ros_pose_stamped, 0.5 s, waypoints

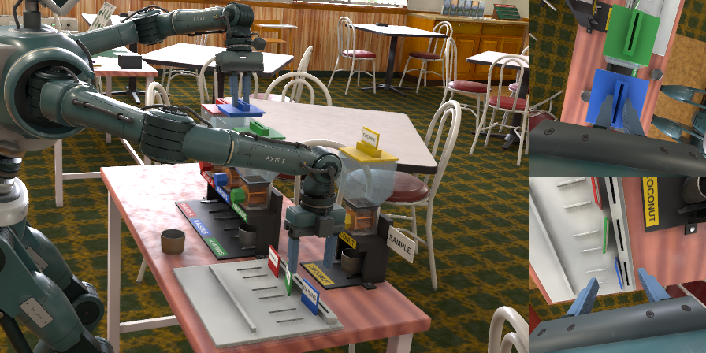R 506 -517 100, 0 0 -100, 100 4 0, 70. L 505 -77 331, 0 -27 -96, -100 -2 0, 18. Base. Camera -74 -1553 667, 39 87 -31, 92 -38 8
right_pose: {position: {x: 0.5062, y: -0.5175, z: 0.1004}, orientation: {x: 0.693, y: 0.721, z: 0.001, w: 0.001}}
right_gripper: {position: 0.0695}
left_pose: {position: {x: 0.5054, y: -0.0769, z: 0.3306}, orientation: {x: 0.707, y: -0.695, z: 0.095, w: 0.094}}
left_gripper: {position: 0.0179}
base: {forward: 0.0000, left: 0.0000, turn_left: 0.000}

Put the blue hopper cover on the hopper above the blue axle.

right_pose: {position: {x: 0.5060, y: -0.5187, z: 0.0983}, orientation: {x: 0.693, y: 0.721, z: 0.001, w: 0.001}}
left_pose: {position: {x: 0.5051, y: -0.0803, z: 0.3251}, orientation: {x: 0.703, y: -0.699, z: 0.090, w: 0.092}}
left_gripper: {position: 0.0090}
base: {forward: 0.0001, left: 0.0000, turn_left: 0.000}
